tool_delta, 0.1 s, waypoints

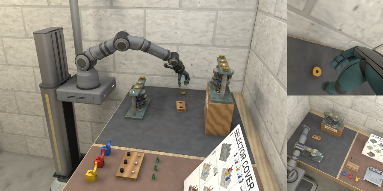R 251 571 1443, -1 100 1, 81 0 59, 38, tips 13 14 105, 20 65 105, 5 65 105. Base. Camera 1478, 0 41 91, 100 0 0

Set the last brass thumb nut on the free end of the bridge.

R495514514500499500499t500500500i500500500m500500500 B500500500
